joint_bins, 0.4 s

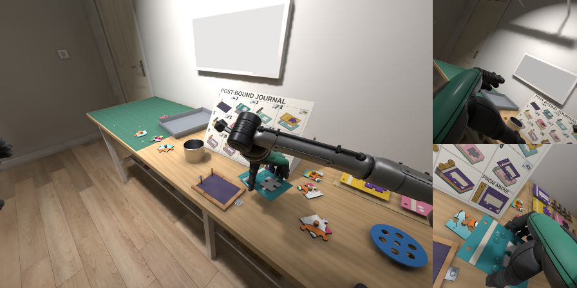R joints 98 20 -82 90 49 -109 107, 590 -63 101, -1 0 -100, 70 -71 0, 85, tips 16 -2 125, 21 99 126, 4 98 125, -12 97 122, -28 95 107. L joints -10 12 70 140 104 -56 26, 363 393 286, 70 -71 -14, -69 -60 -41, 96, tips 15 12 123, 21 -106 124, 4 -106 125, -13 -107 122, -28 -104 102. Torso joints 151. Base. Head 8 17. Camera 205 12 452, 85 13 -52, 13 -99 -3

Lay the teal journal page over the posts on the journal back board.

128 130 129 132 128 127 129 187 128 128 128 128 128 128 128 128 128 128 128 128 128 128 128 128 127 130 130 129 127 128 255 128 128 128 128 128 128 128 128 128 128 128 128 128 128 128 128 151 141 160 128 128
